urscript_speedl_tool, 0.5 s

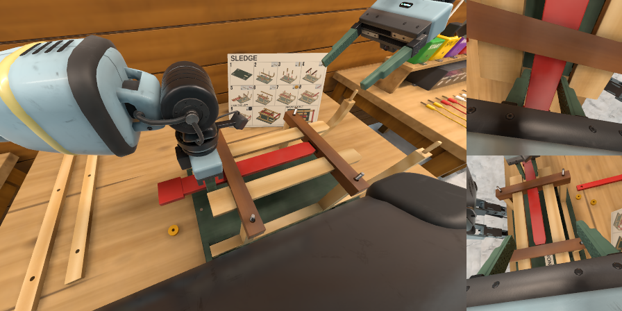R 230 144 334, -66 71 -25, -35 0 94, 96. L -59 325 187, 0 100 0, 35 0 -94, 42. Base. Head -20 52. Camera 514, 0 79 62, 100 0 0

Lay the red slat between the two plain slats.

speedl(in_tool([0.000, 0.000, 0.000, 0.00, 0.00, 0.00]), a=5) # right
rq_move(33) # right
speedl(in_tool([0.018, 0.000, 0.002, 0.00, 0.00, 0.00]), a=5) # left
rq_move(181) # left
set_base([0.000, 0.000, 0.000])
set_head([0.00, 0.00])
